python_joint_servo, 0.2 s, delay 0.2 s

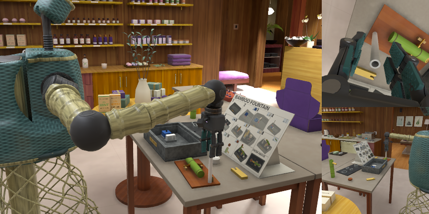R joints 151 91 36 106 91 97 11, 570 -657 149, 0 1 -100, -9 100 1, 45. Torso joints 632. Base. Camera -35 -1578 606, 38 89 -26, 92 -39 0
arm.servo_j([2.628, 1.587, 0.634, 1.853, 1.590, 1.694, 0.190])
arm.gripper.move(0.045)
torso.move(0.632)
base.move(0.000, 0.000, 0.000)

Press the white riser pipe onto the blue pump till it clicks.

arm.servo_j([2.627, 1.587, 0.633, 1.848, 1.592, 1.691, 0.184])
arm.gripper.move(0.000)
